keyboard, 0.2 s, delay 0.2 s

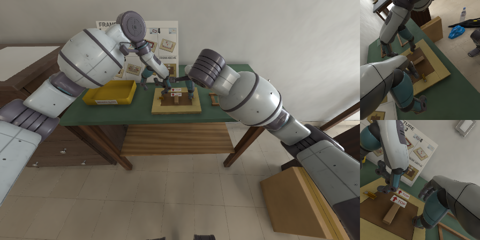R 48 360 498, -1 97 25, -3 -25 97, 63, tips 21 16 153, 30 99 155, 6 100 154. L -123 360 485, -30 95 -1, -95 -30 -3, 39, tips 22 -17 145, 22 -99 146, 8 -54 93. Base. Camera 415, 0 77 64, 100 0 0

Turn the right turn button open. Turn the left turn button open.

R> a1 f1 w8 L> d1 f3 s7
